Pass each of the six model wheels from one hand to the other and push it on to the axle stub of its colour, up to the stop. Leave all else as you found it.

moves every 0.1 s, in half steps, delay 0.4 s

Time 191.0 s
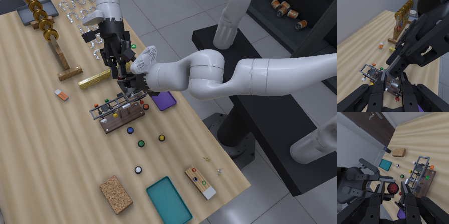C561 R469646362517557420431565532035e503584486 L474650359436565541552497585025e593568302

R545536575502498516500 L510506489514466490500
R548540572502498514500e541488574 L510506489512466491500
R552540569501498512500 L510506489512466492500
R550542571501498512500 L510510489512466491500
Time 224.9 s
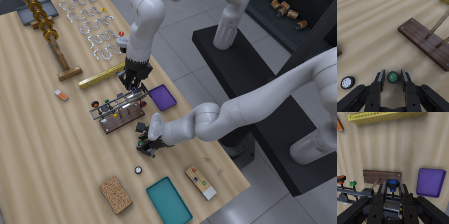C561 R477678373482598489582521553025e553570419 L487703328440579510515500599025e580576311

R508500490
R510500483
R513500480
R515500477
hold
R512500482
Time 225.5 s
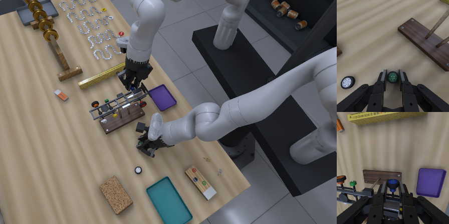C561 R477678373482598489582521553025e554571419 L487703327440579510515500599025e580576311

R504500493 L500502500
R500500500
R499500502
hold
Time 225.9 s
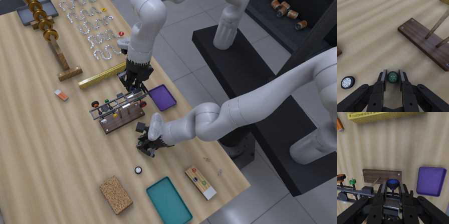C561 R477678372482598490583521552025e554571418 L487703327440579510515500599025e580576311

hold
hold
hold
R497500505
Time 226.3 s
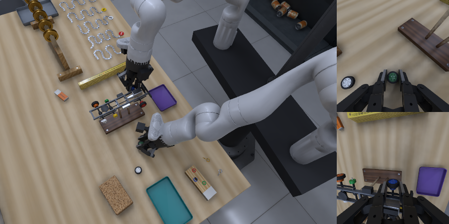C561 R477678372482598488582521553025e554570419 L487703327440579510515500599025e580576311

hold
hold
R497500505502502499510
R497500505502502499507
hold
R497500503500500500500
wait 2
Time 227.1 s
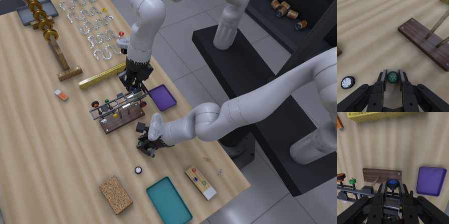C561 R477678372483598489582521553025e553570419 L487703327440579510515500599025e580576311

R501494504 L504492499
R500484508 L508478500
R499476513499494504508 L511464503504502499500
R498476517500482508500 L517458510514506492500
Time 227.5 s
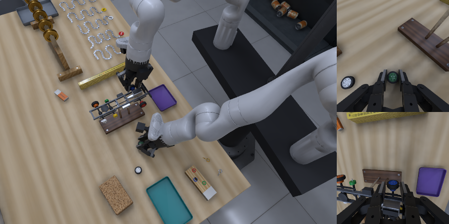C561 R477678372483598489582521553032e553571419 L487703327440579510515500599025e580576311

R501478518499474511500 L526456520523510486500e540496409
R501476529499470513500 L531446539527512484500e540498417
R503474541500468515500 L539442566530516482500e535502429
R508474544498466515500 L540446578531516483500e524504450
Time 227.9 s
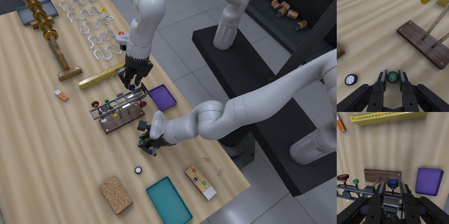C561 R477675374482598488581522554032e554569422 L488699328440579511516499599025e584573309

R511478547498466515500 L539456585529514484500e510508466
R514478552498468515500 L538462593527512484500e498512478
R518480553498468515500 L533466599525512485500
R522482552500466515500 L531472599525512485500
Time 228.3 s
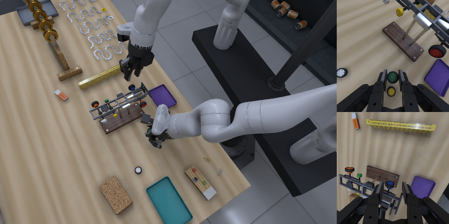C561 R477670380476595483564529571040e558561432 L496688337451582530523479595025e592572294

R524484550500466515500 L527476600525512485500
R526486543498468515500 L524478597523512486500
R529488538499472513500 L521480592523512486500
R529492531499474511500e520488561 L517484578523510486500
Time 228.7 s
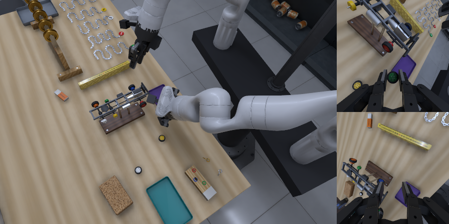C561 R480665391470592474540536584040e563553448 L504679356464579550527458587025e593573289

R528494526499474511500e517490555 L512486567524510487500
R529494523499474511500e521494546 L510488559522510488500
R529494517499476511500e523494537 L507492540518508489500
R527498516498480509500e520496528 L504494522512506492500
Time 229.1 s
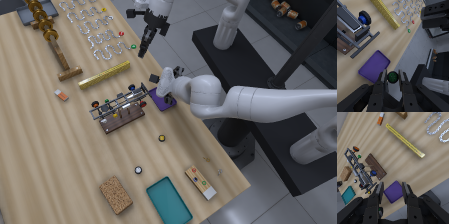C561 R487662402467588465511540591040e569548466 L510674380480571567528439574025e584581289

R528498511498480509500e518498522 L503494510511504495500
R525500510500480508500e520498520
R526500505500480508500 L501500502
R526502505498480509500
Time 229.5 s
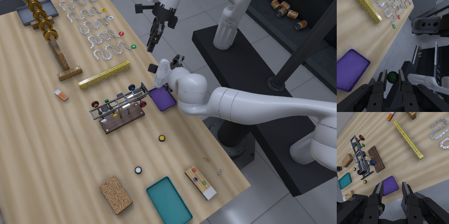C561 R493661407467585458490541591040e574547475 L512672391490562578527427562025e577589287

R526500503498480509500
R529502499500478508500
R528502497500478508500
R526504497498480509500
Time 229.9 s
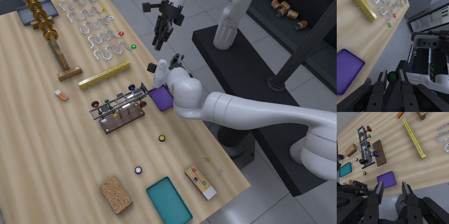C561 R499661409468583454475540588040e578547478 L512671392492559580526424559025e577591286

R526504497498480509500
R527504493498478509500
R527506491498476509500
R524506489499476511500
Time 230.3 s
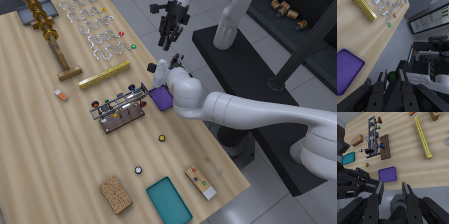C561 R505661409470580449458538583040e581547479 L512671392492560580526424559025e576591286

R524508489499476511500
R522508488499476511500
R518508489499474511500
R513506488499474511500
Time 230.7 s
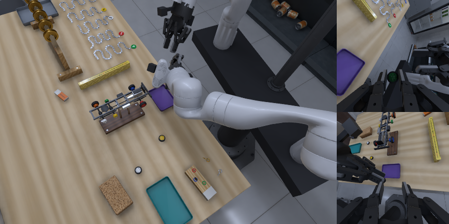C561 R511662407474578443442535574040e583547480 L512671392492560580526424559025e576591286

R510508491500476508500
R506506492500480508500
hold
R501502498498496501500
